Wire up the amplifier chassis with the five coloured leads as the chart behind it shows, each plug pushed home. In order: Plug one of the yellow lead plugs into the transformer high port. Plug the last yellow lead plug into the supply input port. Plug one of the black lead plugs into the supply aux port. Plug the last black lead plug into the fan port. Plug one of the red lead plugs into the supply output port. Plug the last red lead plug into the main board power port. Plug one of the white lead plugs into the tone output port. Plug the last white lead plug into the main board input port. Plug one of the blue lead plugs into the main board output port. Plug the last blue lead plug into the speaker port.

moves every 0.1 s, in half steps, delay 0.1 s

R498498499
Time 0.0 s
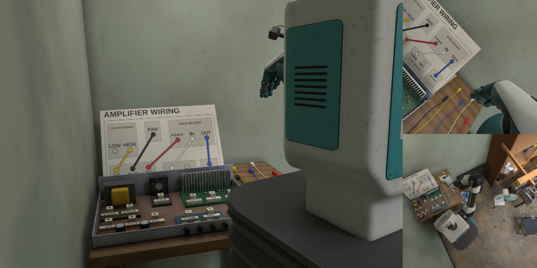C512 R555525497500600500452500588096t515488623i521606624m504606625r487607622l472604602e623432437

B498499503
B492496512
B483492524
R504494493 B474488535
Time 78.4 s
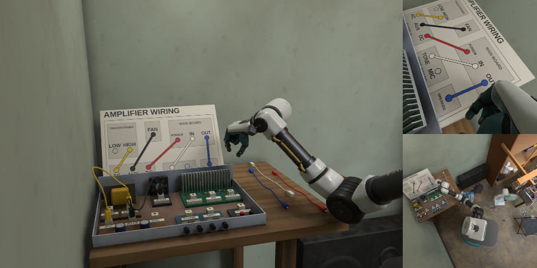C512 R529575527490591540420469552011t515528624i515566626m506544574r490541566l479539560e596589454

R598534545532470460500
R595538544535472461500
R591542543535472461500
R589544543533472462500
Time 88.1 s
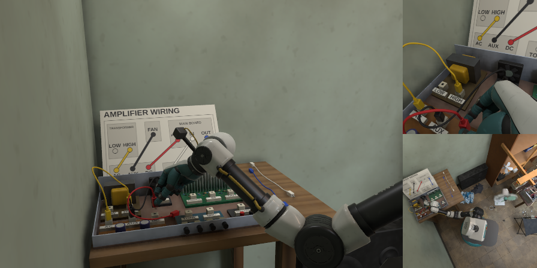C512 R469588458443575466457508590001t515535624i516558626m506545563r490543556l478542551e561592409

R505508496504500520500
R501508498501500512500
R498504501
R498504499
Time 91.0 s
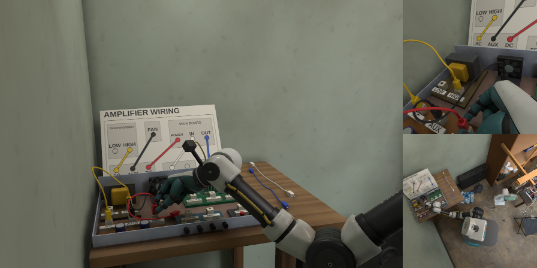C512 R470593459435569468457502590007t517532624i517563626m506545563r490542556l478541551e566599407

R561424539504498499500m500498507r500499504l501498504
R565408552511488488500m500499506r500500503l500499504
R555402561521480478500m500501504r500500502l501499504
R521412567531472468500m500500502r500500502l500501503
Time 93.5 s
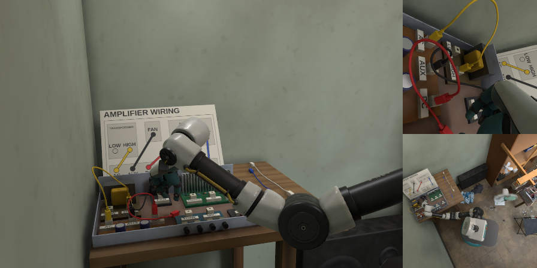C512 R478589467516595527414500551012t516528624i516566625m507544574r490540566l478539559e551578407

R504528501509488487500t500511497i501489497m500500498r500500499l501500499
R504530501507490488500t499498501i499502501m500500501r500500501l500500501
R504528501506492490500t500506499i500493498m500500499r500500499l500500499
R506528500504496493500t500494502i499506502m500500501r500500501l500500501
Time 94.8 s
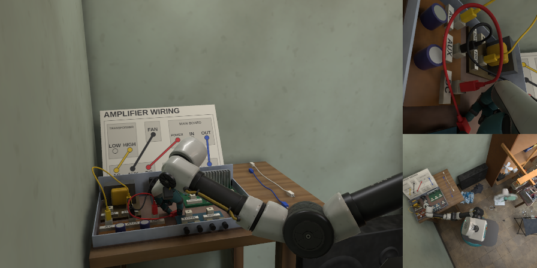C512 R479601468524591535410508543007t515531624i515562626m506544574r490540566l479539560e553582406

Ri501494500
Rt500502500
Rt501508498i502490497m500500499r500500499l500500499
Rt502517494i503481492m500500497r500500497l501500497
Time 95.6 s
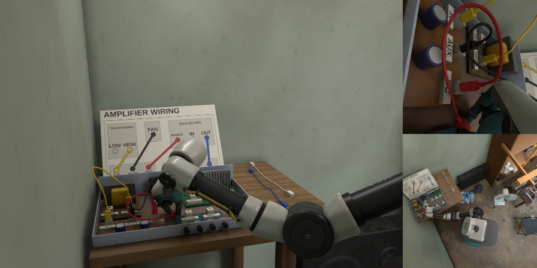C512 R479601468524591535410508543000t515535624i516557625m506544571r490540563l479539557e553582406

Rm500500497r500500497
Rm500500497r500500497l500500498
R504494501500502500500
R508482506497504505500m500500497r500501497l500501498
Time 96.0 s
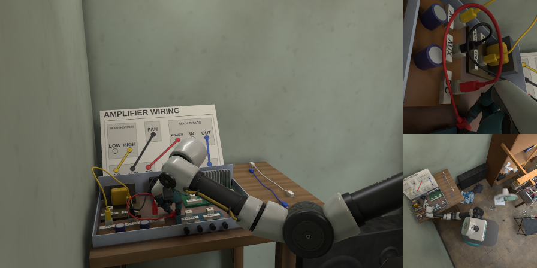C512 R479601468524591535410508543000t515535624i516557625m507544567r491540559l479539554e553582406

R515472515493510512500t503523491i504478491m500500497
R519466524488518522500t502516495i503485495l500501499
R523470529482526530500t502512496i502489496m500500497r499501499l500501499
R522468533477532538500m500501498
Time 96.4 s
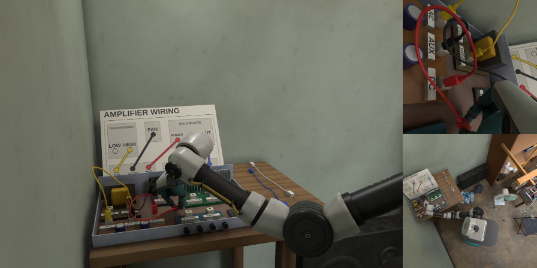C512 R482597471518595527413502550001t515535624i517558626m507544564r491541557l479540552e554583408

R524470535477534542500r499501499l500501499
R525470537477536542500r500501499l500501499
R527474536477536542500
R527476538477536542500
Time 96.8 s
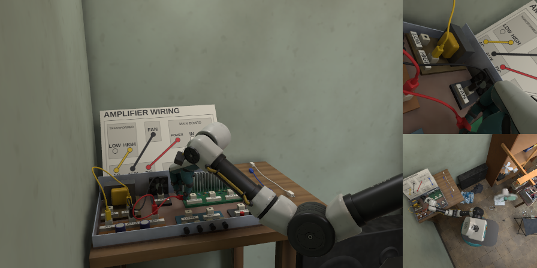C512 R485592478495599510429489569001t515535624i516558626m507545562r490542556l478541551e558587414

R529478537477534542500
R529480537477534542500
R529480536475534543500
R529480536475536543500
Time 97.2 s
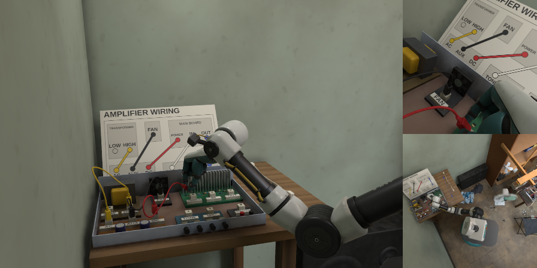C512 R490589485468595499451484586001t515535624i516558626m507545562r490542556l478542551e565592421

R525482530476536540500
R524484525476536540500
R516492512476534540500
R508500498479534537500
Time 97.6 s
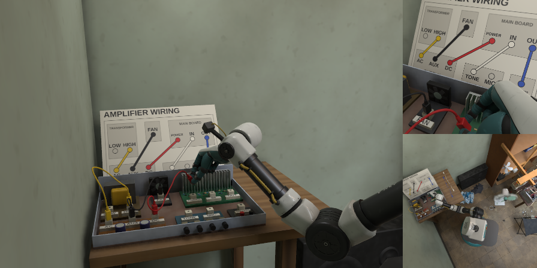C512 R493586491442581495477490597001t515535624i516558626m507545562r490542556l478542551e573597426

R499510488483528528500
R496516485490518517500
R497518488496508507500
R498510492499502502500
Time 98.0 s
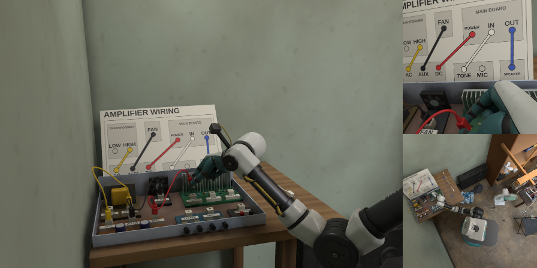C512 R493588489429570498494497600001t515535624i516558626m507545562r490542556l478542551e576602422

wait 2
R501496498
hold
R503500495
R504506493504502501500
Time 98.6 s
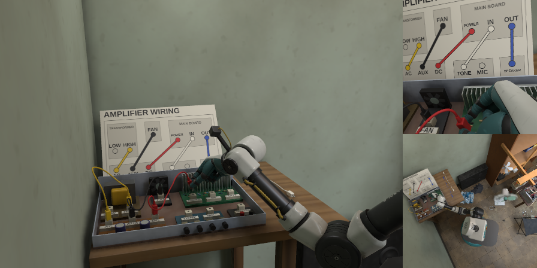C512 R492589489428570498494498600001t515535624i516558626m507545562r490542556l478542551e577603421

R504510493
R499508496504502501500
R498506501
R496504501
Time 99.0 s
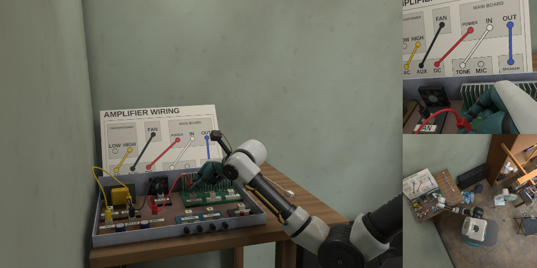C512 R493591489428570500496495600001t515535624i516558626m507545562r490542556l478542551e578604419

R498504501t503512497r500501500
R498502501
R502502499
R506498498
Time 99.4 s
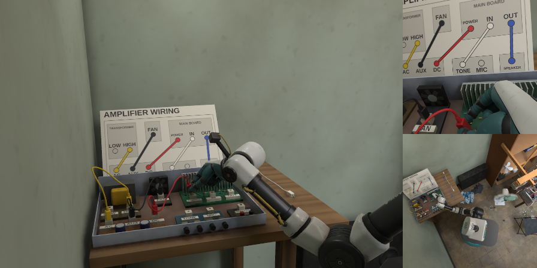C512 R492593489428570500496495600000t516537624i516557625m507545562r490543556l478542551e578604419

R508496498
R508496498t502512495i502487495
R508496498t501510496i501489496
R508496498
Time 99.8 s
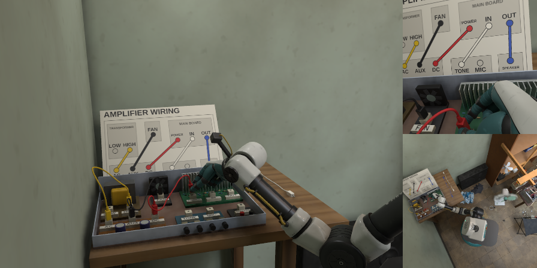C512 R493593489428569500496495600000t517536624i516557625m507545562r490543556l478542551e579605420

R508496498t501512496i502488496
Rt501511497i502490497
hold
hold
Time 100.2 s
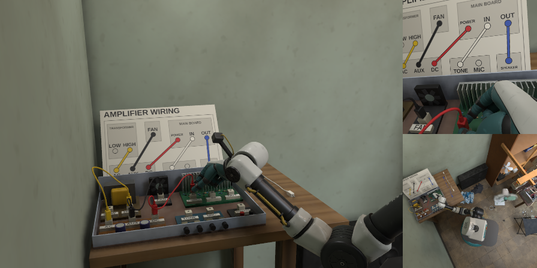C512 R494593489428569500496495600001t517535624i516558626m507545562r490543556l478542551e580605420

Rt500512496
Rt500514495i501486495
R503500495t500516494i502484494
R503504495
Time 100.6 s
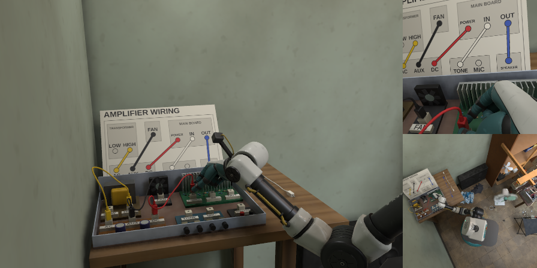C512 R494593489428569500496495600001t517535624i516558626m507545562r490543556l478542551e580605420

R502508493t500518494i503482493
R500510494t501521492i504479491
R500512494t501524490i505475489
R500514494t501527488i505472486
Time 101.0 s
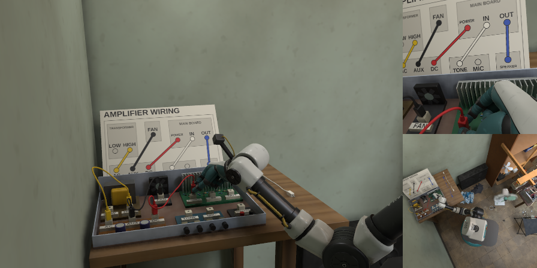C512 R494593489428569501496495600001t517536624i516558626m507545562r490543556l478542551e580606419

R500516494t502530486i506469484
R500518494t502532484i507466482
Ri506466481
hold
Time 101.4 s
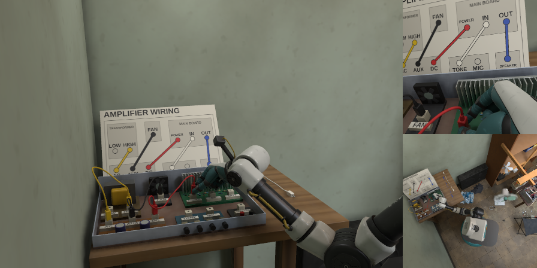C512 R495594489427569501496494600000t518537624i516558626m507545562r490543556l478542551e581606419

hold
R498518494
R498518494
R500520494
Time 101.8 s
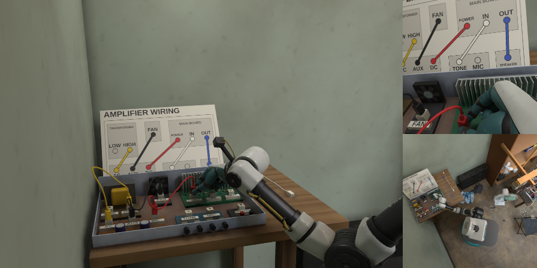C512 R494595489427569501496494600000t518537624i516558626m507545562r490543556l478542551e581607418

R500522494
hold
Rt499531484
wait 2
R501508498t499516494i503481493
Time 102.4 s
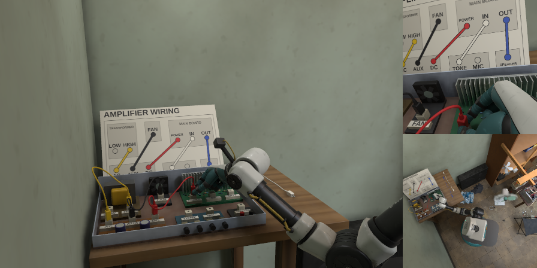C512 R494595489427568501496494600000t519537623i516558626m507545562r490543556l478542551e582607418

R504498499t500500501i500499500
R504494499t500498500i499502500
R506492500t500497500i499504500
R513480503t498494499i499507499m500500502r500499502l500499501
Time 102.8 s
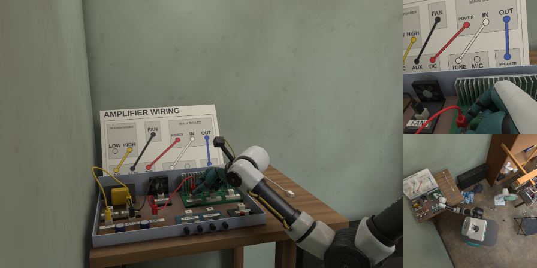C512 R495595489428570500496495600003t519534624i516560626m507545562r490543556l478542551e581607419

R520462511t497493499i499506499m500497504r500497503l501497503
R526436526504496499500t496494500i499503500m500499505r500498506l500498505
R530416541509492493500t497498500m500499508r500499504
R534406553520484482500r500500503l500500502
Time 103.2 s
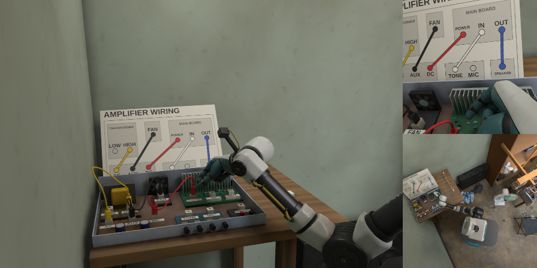C512 R499587493428570500494494600013t516527624i515566626m507543567r490540560l478539555e582605423

R533406559532476472500r500500502l500501503
R530414560537470469500m499500502r500500502
R530420562538468466500t500501501m499500502r500500502
R533428564538468466500r500500502l501500501
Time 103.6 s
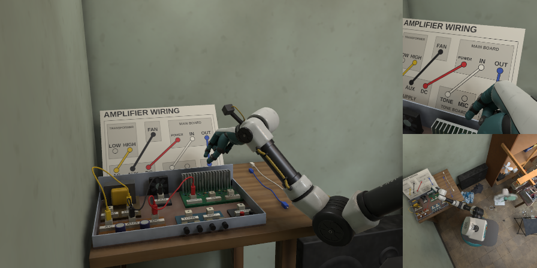C512 R505571505442581505476477594012t515528624i515565626m506543572r490540563l478540558e582595439

R536434567540468466500r500500502
R541448572541468468500r500500502l500499501
R544458575541468468500l500499501
R547472576538468466500
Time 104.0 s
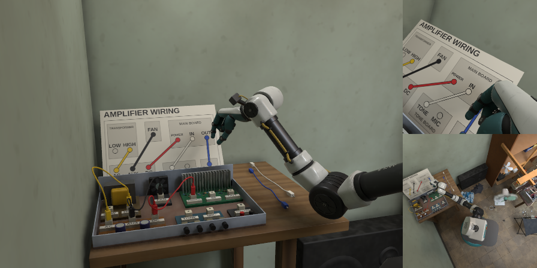C512 R513560519459590517450462578011t515528625i515565626m506543574r490540566l478539559e584584451

R545484579538468466500
R546502581539468468500
R550516580541468468500
R553526578541470468500
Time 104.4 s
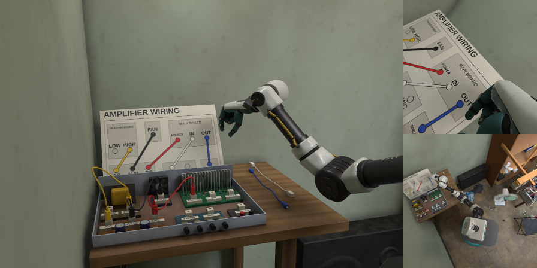C512 R523559536474591533426460554011t515529625i515565626m506543574r490540566l478539559e590576460

R554534574541470468500
R556544572539468468500
R555554570538468466500
R554562566538468466500
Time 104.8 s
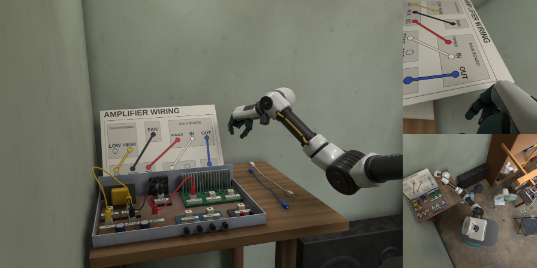C512 R534566552485584552409468526011t515529625i515565626m506543574r490540566l478539559e600574465

R553568562540468466500
R552572558541468468500
R548574553539470468500
R547576547534472472500
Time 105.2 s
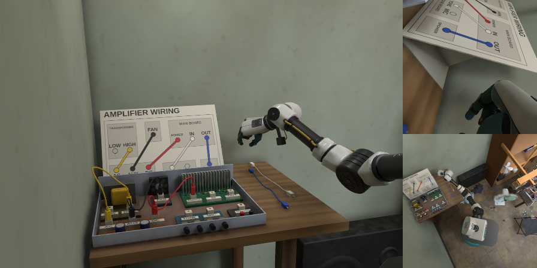C512 R544580566489571570401486499011t515529625i515565626m506543574r490540566l478539559e607574467

R543572542527478478500
R536560533517488487500
R522542521
R511520509
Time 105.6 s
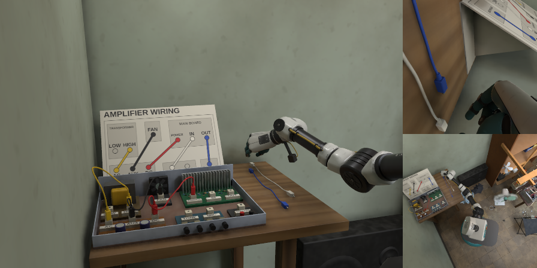C512 R551593575489561579401500486011t515529625i515565626m506543574r490540566l478539559e610574468

hold
hold
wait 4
R500494494
hold
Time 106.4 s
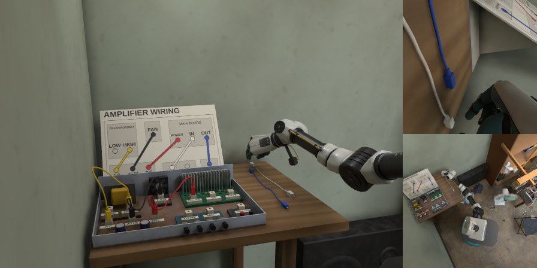C512 R552595576489561579401500486011t515529625i515565626m506543574r490540566l478539559e610573468

hold
hold
R499506502
R495516512502500499500
R491526513
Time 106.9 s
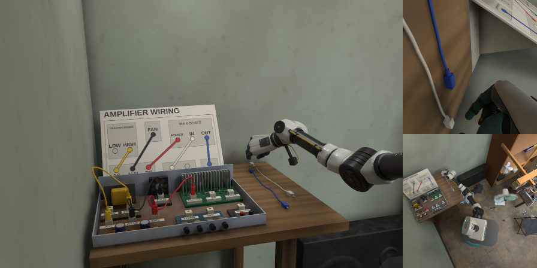C512 R552596576489561579401500486011t515529625i515565626m506543574r490540566l478539559e609573468

R493528510502500499500
R497524505502500499500
R499516498
R502506493
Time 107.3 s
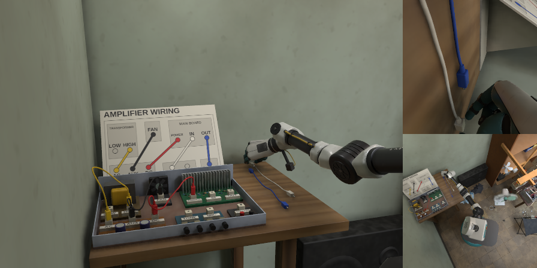C512 R550602579489560579401500486011t515529625i515565626m506543574r490540566l478539559e602567469

hold
hold
Ri500500499
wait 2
R504494493
hold
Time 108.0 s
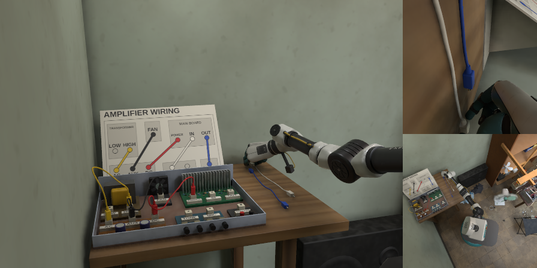C512 R550603579489560579401501486011t515529625i516565625m506543574r490540566l478539559e602567469

hold
hold
Rt500506500i500497501
hold
Rt500506499i500496500
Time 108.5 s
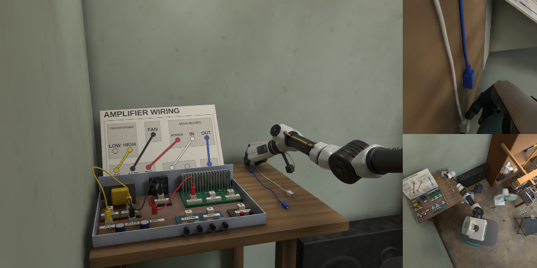C512 R550603579489560579401501486010t515529625i515565625m506543574r490540566l478539559e602568469

Rt500506500i500493500
Rt500505500i500493500
Rt500500499i500498500
Rt501509496i502490496m500500499r500500499l500500499
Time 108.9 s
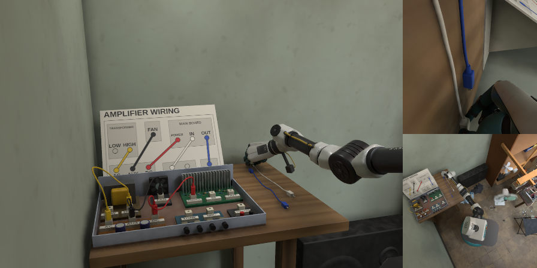C512 R550603579489560579401501486002t515535625i515560627m506543574r490540566l478539559e602568469

Rt502519492i503481491m500500497r500500497l501500497
Rt503526489i504476488
Ri504477490m500500497r500500497
Rm500500497r500500497l501501497
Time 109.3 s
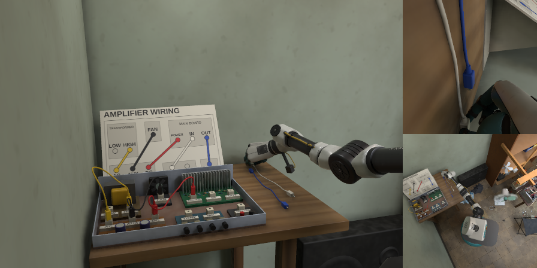C512 R550603579489560579401501486000t515536624i516558625m506544572r490540564l479539557e602568469

Ri501477489m501500497
Rt506523491m501500497r500500497
Rt508522491m500500497r500500497l500500498
hold
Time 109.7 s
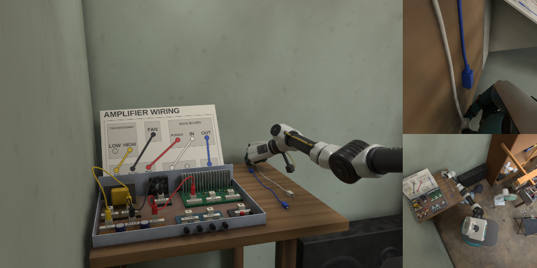C512 R550603579489560580401500486000t511538623i517559625m507544568r491540561l479540554e602568469

Rt508524490i504477490m500500497r499501497l500500498
hold
hold
R502478493t503524490m500501498r500501499l500501499
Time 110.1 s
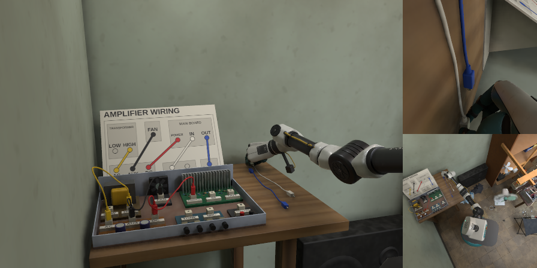C512 R550603579489560579401501486000t516537624i516558625m507544565r490540557l479540552e602568469

R499456490
R495420481
R487392468498500501500r500502499l500501500
R473374449494500502500
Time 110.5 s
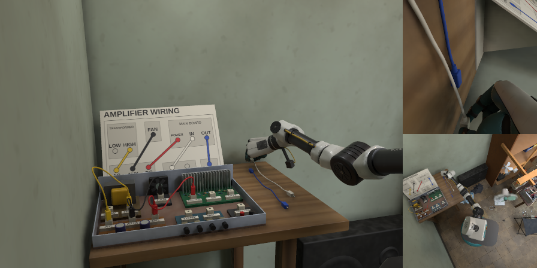C512 R549596578489560579401501486000t516537624i516559625m507545563r490541557l479541551e604569469

R462368432490500503500
R449370415487500504500
R444372406483502505500
R443374410477502507500
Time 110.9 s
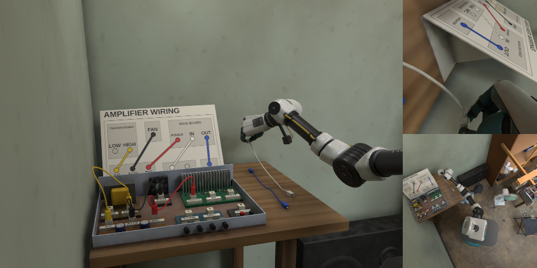C512 R543572566488564576401498486000t516537624i516559625m507545563r490543556l478542551e605570469

R450372419473504508500
R470376432471504508500
R495382439469504509500
R536408438467506509500
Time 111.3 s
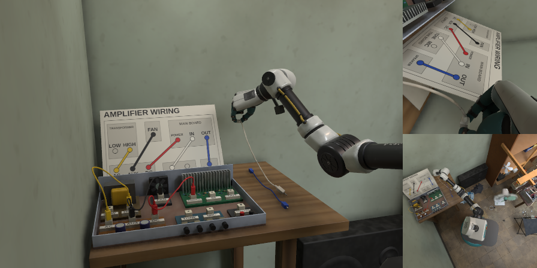C512 R533549551487575565401492489000t516537624i516559625m507545563r490543556l478542551e593561468

R572436432468506511500
R599464424470508511500
R609478421472508510500
R597486425474508510500
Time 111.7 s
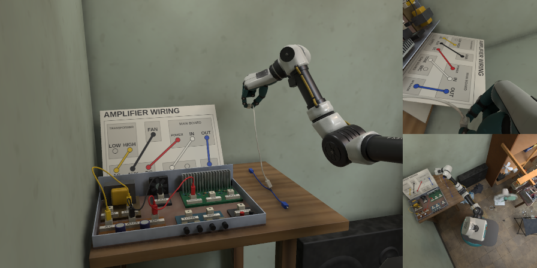C512 R544536538483585549402483496000t516537624i516559625m507545563r490543556l478542551e601557472

R575484435474508511500
R539474456478508510500
R511462474480510512500
R487454485485510513500
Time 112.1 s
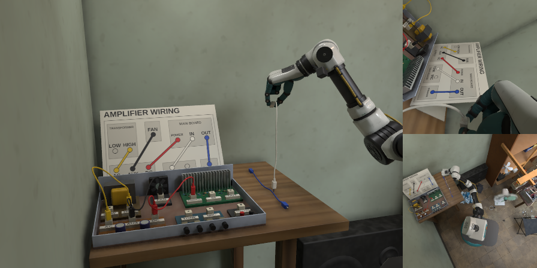C512 R559533525480591537403477506000t516537624i516559625m507545563r490543556l478542551e629556475

R477448486487514512500
R471450479489514513500
R465460472490516515500
R462476469492518515500
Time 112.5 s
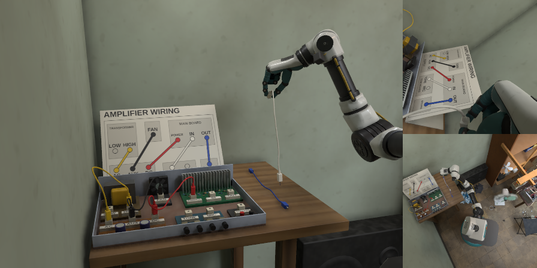C512 R555525522475592530406469516000t516537624i516559625m507545563r490543556l478542551e618554475

R452486464492520515500
R444492458494520514500
R437496453494520514500
R437496453494520514500
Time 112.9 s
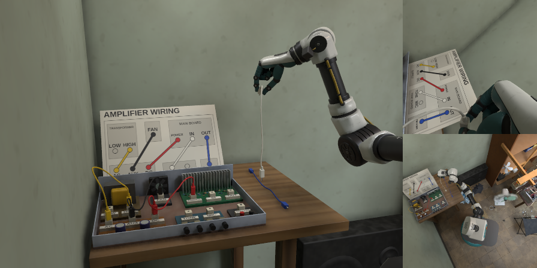C512 R546522516469591528413461530000t516537624i516559625m507545563r490543556l478542551e608558473

R434498452494520514500
R439498455494518514500
R445502459494518514500
R454510463494518514500
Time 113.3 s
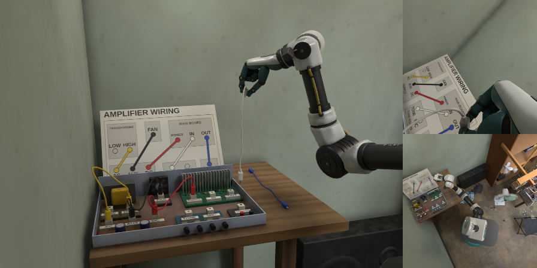C512 R533522507464589528422455543000t516537624i516559625m507545563r490543556l478542551e591564466

R460522468493516512500
R468536474491514511500
R476544480490512509500
R484546486488510510500
